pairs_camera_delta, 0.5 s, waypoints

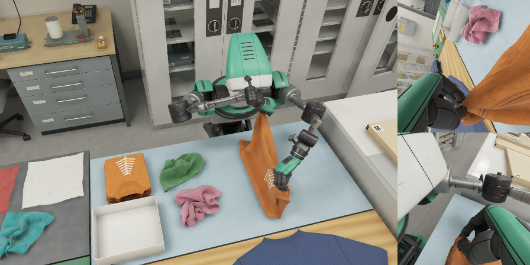R 307 -104 1569, -7 42 90, 98 -15 14, 0, tips 14 44 122, 17 53 124, 6 45 63, -10 43 56, -22 42 51. L 351 221 1344, 12 94 31, 97 -18 17, 0, tips 10 -49 120, 18 -58 125, 2 -58 126, -12 -51 121, -28 -53 109. Base. Camera 2077, -1 -70 -71

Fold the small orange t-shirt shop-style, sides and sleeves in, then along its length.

R: position x=-40 y=-28 z=-14 rotation rx=+2.9 ry=-2.4 rz=-1.3 thumb thumb_x=+6 thumb_y=+29 thumb_z=-17 index index_x=+6 index_y=-29 index_z=-18 ring ring_x=+0 ring_y=+0 ring_z=+0 little little_x=+0 little_y=+0 little_z=+0 | L: position x=-12 y=-6 z=-11 rotation rx=-0.9 ry=+0.2 rz=-0.1 thumb thumb_x=+10 thumb_y=-26 thumb_z=-15 index index_x=+2 index_y=+20 index_z=-9 middle middle_x=+2 middle_y=+11 middle_z=-6 ring ring_x=+0 ring_y=-2 ring_z=+0 little little_x=+0 little_y=-1 little_z=+0 | base forward=+0 left=+0 turn_left=+0.0
